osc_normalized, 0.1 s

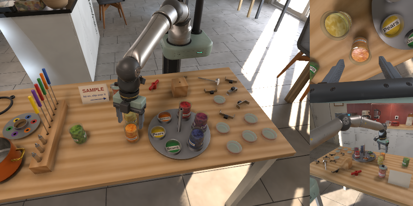R 697 -359 112, 15 -8 -99, 50 87 0, 79. Base. Camera 1168 -326 667, -71 10 -70, 15 99 -2

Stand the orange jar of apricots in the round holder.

[0.002, -0.005, 0.000, 0.000, 0.000, 0.000, -0.43, 0.000, 0.000, 0.000]
